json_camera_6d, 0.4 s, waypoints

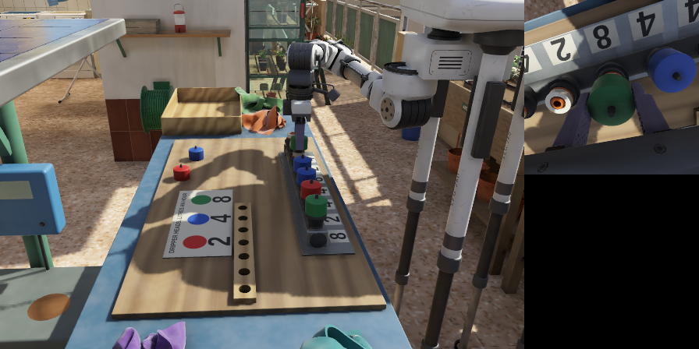R 98 -88 1177, 0 91 42, -1 42 -91, 45. Base. Camera 548, 0 -91 -42
{"arm": {"position": [0.098, -0.088, 1.177], "rotation": [1.000, 0.000, -0.008, -0.007, 0.421, -0.907], "gripper": 0.045}, "base": [0.000, 0.000, 0.000]}

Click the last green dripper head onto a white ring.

{"arm": {"position": [0.099, -0.061, 1.189], "rotation": [1.000, 0.001, -0.008, -0.008, 0.420, -0.907], "gripper": 0.035}, "base": [0.000, 0.000, 0.000]}
